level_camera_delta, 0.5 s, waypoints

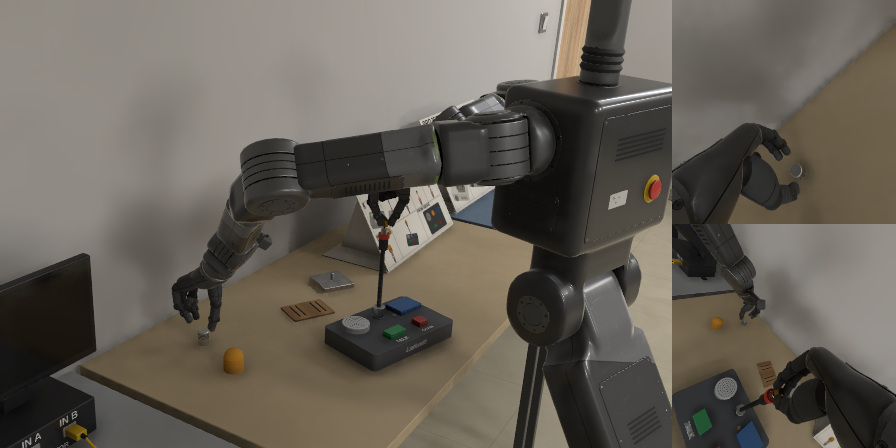R 125 540 1473, -4 100 1, -95 -4 31, 3, tips 15 36 124, 24 55 126, 6 53 125, -10 43 56, -22 42 51. L -232 744 1400, 0 100 0, 78 0 -63, 40, tips 15 -19 125, 24 -74 125, 6 -74 125, -10 -40 66, -21 -39 60. Base. Camera 799, 2 35 94, 100 -5 0

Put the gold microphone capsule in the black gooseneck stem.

R500504500500500500497t501508498i498494498m500499500r500499500l500500500 L500500500500500500499t500500500r500500499l501500499 B500500500
